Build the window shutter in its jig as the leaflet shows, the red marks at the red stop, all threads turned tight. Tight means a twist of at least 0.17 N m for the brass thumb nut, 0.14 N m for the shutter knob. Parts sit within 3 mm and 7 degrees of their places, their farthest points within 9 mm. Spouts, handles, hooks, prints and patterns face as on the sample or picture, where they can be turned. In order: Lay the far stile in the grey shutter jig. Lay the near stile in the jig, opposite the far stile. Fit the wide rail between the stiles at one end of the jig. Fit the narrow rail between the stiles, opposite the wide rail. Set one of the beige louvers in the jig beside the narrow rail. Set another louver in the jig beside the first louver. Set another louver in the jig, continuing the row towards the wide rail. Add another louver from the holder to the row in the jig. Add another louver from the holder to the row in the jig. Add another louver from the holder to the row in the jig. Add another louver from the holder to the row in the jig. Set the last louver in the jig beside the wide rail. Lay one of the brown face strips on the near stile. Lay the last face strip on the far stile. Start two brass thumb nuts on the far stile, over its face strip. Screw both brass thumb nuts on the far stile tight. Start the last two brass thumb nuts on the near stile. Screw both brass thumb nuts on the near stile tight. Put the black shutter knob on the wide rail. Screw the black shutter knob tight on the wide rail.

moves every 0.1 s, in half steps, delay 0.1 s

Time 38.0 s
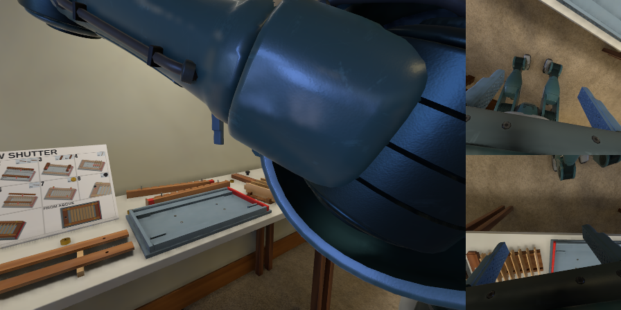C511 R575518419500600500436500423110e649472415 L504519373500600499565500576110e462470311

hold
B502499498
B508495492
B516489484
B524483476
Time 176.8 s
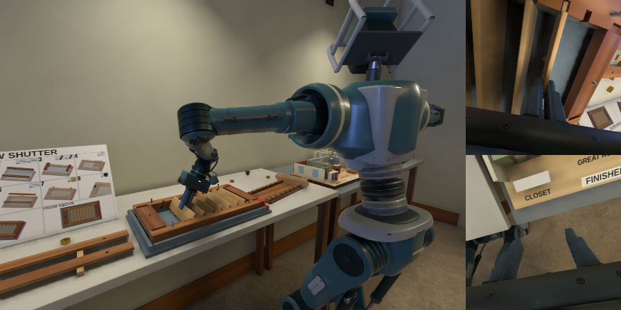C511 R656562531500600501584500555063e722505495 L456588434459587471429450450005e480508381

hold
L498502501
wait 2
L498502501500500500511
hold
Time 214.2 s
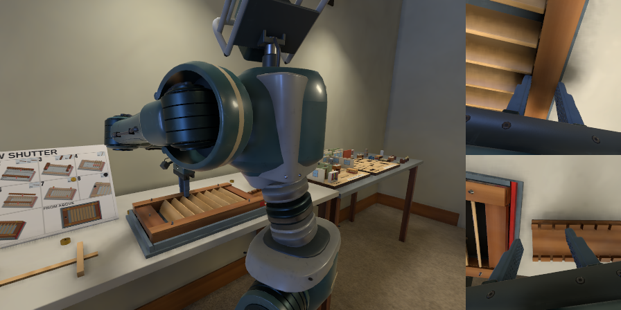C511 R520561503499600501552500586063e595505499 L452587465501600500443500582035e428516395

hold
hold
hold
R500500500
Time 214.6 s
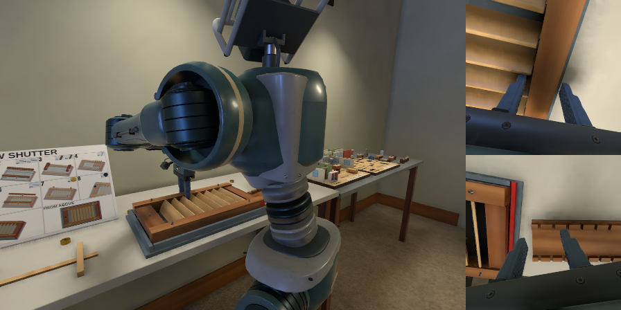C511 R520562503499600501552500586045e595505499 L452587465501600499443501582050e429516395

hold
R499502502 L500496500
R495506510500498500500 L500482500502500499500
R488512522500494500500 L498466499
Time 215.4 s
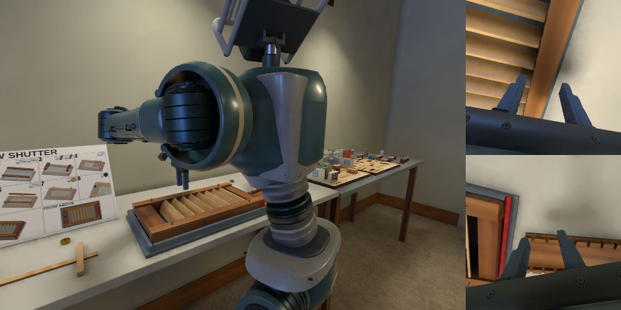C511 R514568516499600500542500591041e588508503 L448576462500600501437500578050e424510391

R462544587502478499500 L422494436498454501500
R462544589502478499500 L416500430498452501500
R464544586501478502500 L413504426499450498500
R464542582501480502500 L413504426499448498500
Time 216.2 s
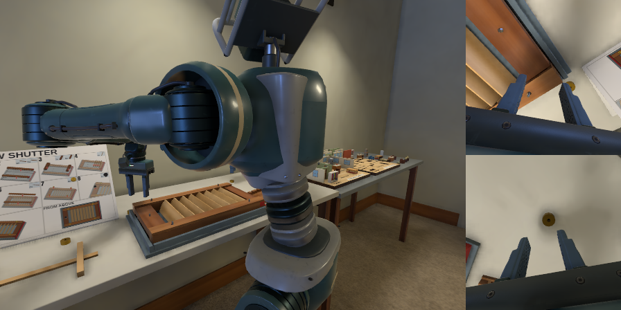C511 R500583546500600500518500598041e566517509 L415576434500600500402500520050e409509362

L413502426500450500500
R499502502500498500500 L413502426498448501500
L413504428498450501500
L413504428500450500500
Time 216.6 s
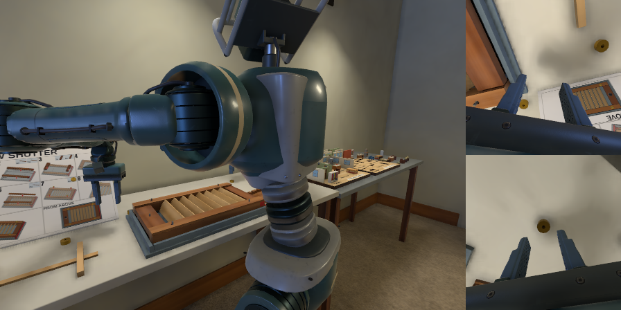C511 R499584548499600500516500599041e563518509 L397577418500600500401500483050e407509346

L416504430500450500500
L421506434500454500500
L436522448500464500500
L456536465500474500500
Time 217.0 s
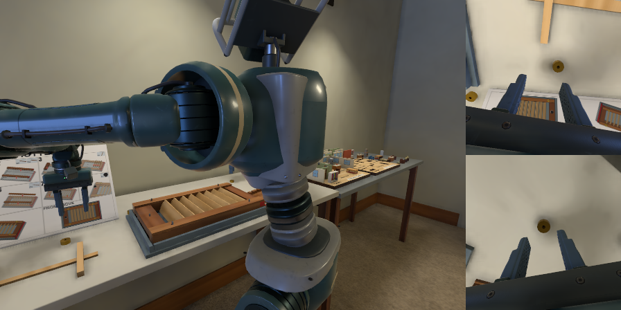C511 R499584548499600500516500599041e563518509 L379578404500600500413500450050e407509336

L477538480498486501500
L491530492
L498516501
hold
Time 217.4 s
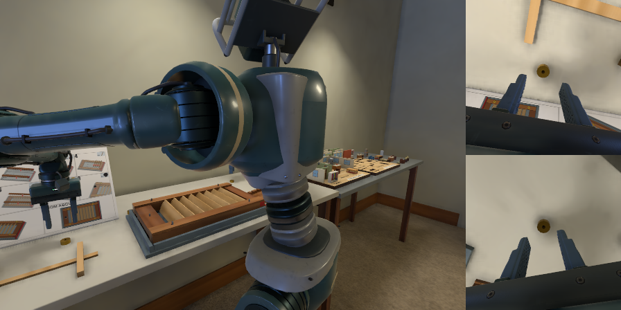C511 R499584548499600500516500599041e563518509 L375585400501600499418500443050e407513335

hold
hold
R499510502 L500512500500500500491
R499524502 L500524500
R500538500 L500538500
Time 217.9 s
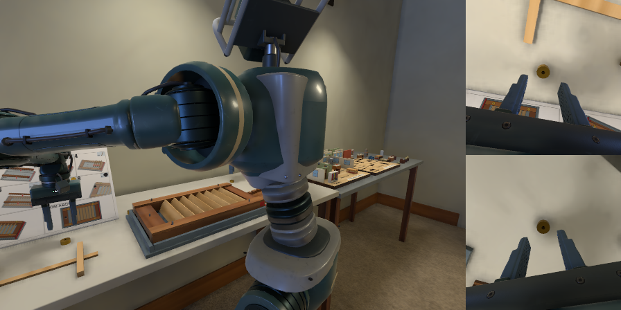C511 R499586548499600500516500599041e563519509 L375588400500600499418500443041e407514335

R500544500 L500544500
R500542500 L502542499
R500536500 L501536502
R500528500 L500528500
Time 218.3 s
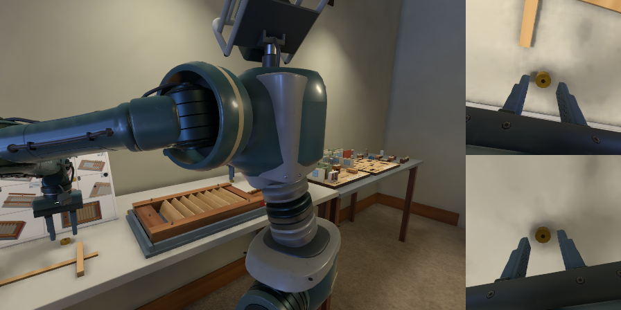C511 R499595548499600500516500599041e561522508 L375596401500600499418500443041e408517337

R500522500 L500522500
R500512500 L500512500
hold
R500500500
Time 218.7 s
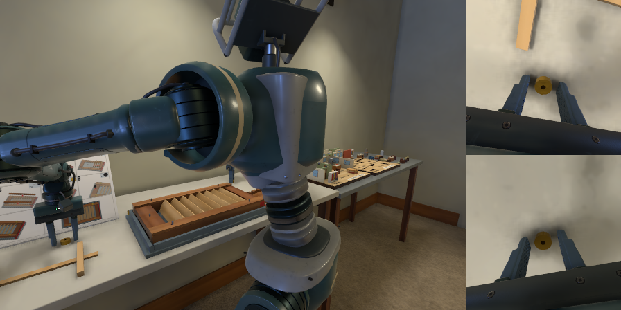C511 R499598548499600500516500599041e560524508 L375599400500600499418500443041e408519338

hold
R500500500500500500460 L500500500502500499460
hold
hold
hold
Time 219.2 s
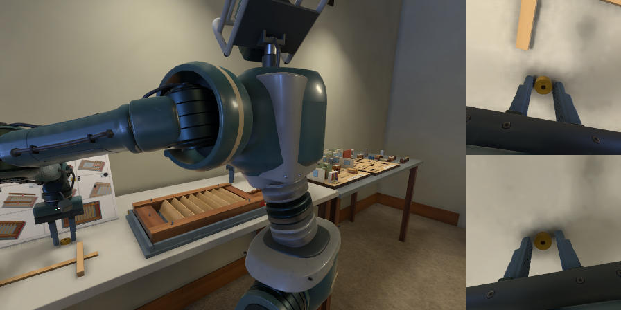C511 R499598548499600500516500599026e560524508 L375599401501600500418501443024e408519337

hold
hold
R500496500 L500498500
R500484500 L500486500e498486499
R499468498502498499500 L502470501498498501500
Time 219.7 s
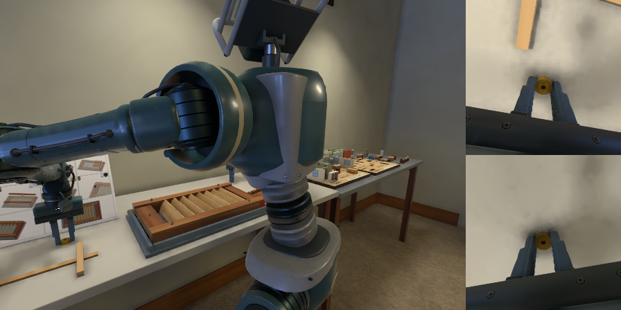C511 R499598548499600500516500599022e561523508 L375599401501600500418501443023e408519337

R498448492502490499500 L509446510498490501500
R496434487500478500500e514466506 L520430519500478500500
R492444475498460501500e516472504 L540434534500460500500
R491460463498446501500 L557448550500444500500
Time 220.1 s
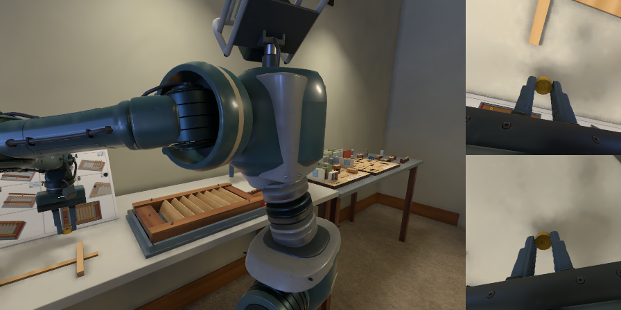C511 R498586546499600501504499600022e564518509 L378587403500600500425500434023e407512337

R489476457500436500500 L564460560500436500500
R487480456500432500500 L564464560500432500500
R486482454499430498500 L566468559499430498500
R486482454499430498500 L566470559499432498500
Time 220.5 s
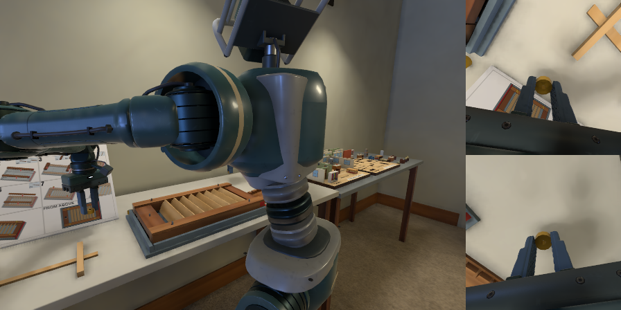C511 R497581538499600501464499593022e566516509 L390579414500600500458500409023e407510342

R488482454498430501500 L567468561500432500500
R488480454498428501500 L567468561502430499500e504480549
R488480454500428500500 L566468559502430499500e507482556
R486482454500430500500 L564468558500432500500
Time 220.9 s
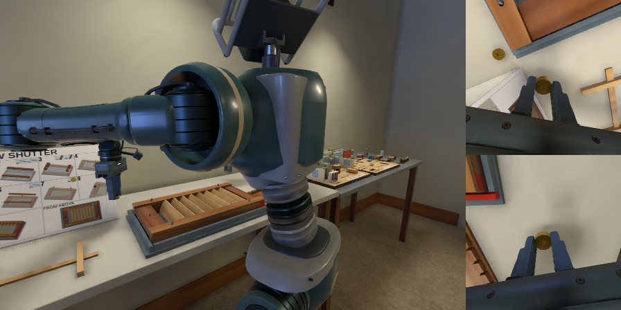C511 R494577528499600500422499563022e568515509 L404573427500600500506500400023e407508352

R486482454499430498500 L566468559500432500500
R488480454499430498500 L564470558500436500500
R488480454500430500500e494488502 L555478550499442498500
R488482454498430501500 L544488541501452498500
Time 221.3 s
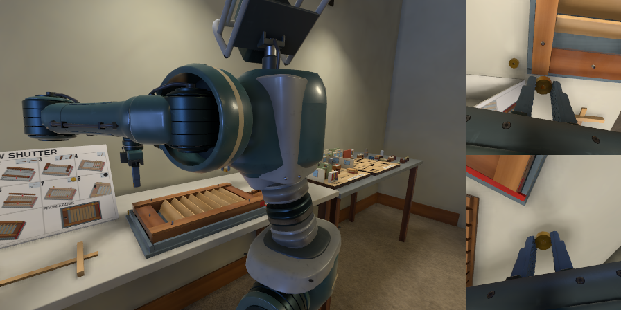C511 R491573517499600501400499509022e567514509 L419566441500600499556499417023e411504367

R488482454498430501500 L529510527502466499500
R487482452499428498500 L520534517500480500500
R485480452500428500500 L509538508500490500500
R486482454500430500500 L502528501
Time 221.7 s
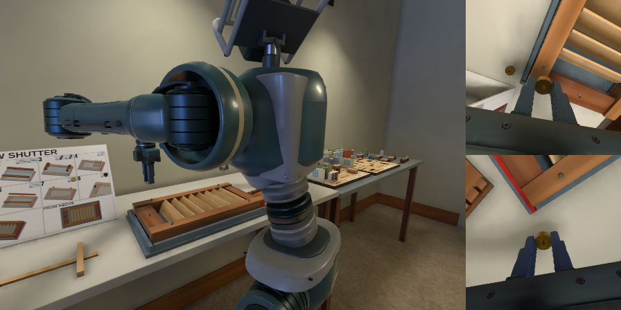C511 R489569508499600500407499464022e565513509 L424568446501600500572499431023e412505372

R488482454500430500500 L500516500
R488482454499432498500 L500506500
R487482456499432498500
R487482458500432500500
